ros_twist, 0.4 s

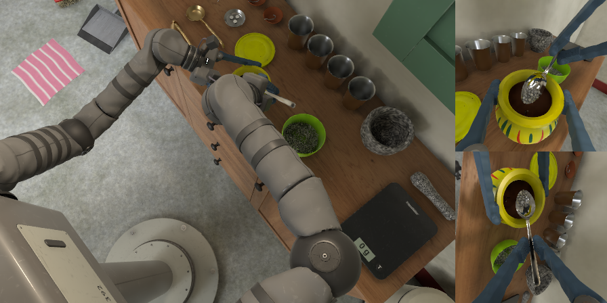R 641 83 959, 60 4 -80, 73 37 57, 7. L 642 157 896, 51 -75 -42, -83 -56 0, 115. Camera 311 -148 1772, 18 22 -96, 76 -65 -1

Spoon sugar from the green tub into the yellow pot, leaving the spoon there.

right_twist: {linear: {x: -0.002, y: 0.023, z: 0.002}, angular: {x: -0.40, y: -0.42, z: 0.36}}
right_gripper: {position: 0.000}
left_twist: {linear: {x: 0.000, y: 0.000, z: 0.000}, angular: {x: 0.00, y: 0.00, z: 0.00}}
left_gripper: {position: 0.107}
